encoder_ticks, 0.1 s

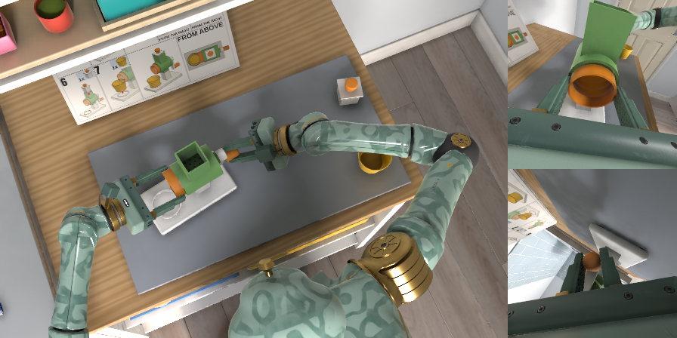R joints 44 67 -53 119 93 -29 114, 497 -180 929, 50 73 -47, -72 5 -69, 23. L joints 56 26 -48 92 131 -69 139, 500 -22 993, -9 -97 -25, -100 9 1, 65. Torso joints 288. Base. Camera 109 57 2292, 23 -18 -96, -61 -79 0
2553,2811,1442,3402,3103,1716,3342,23,2683,2346,1507,3091,3536,1265,3632,65,288,0,0,2048

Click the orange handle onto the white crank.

2554,2809,1442,3403,3097,1715,3348,13,2682,2346,1508,3091,3537,1265,3631,55,288,0,0,2048
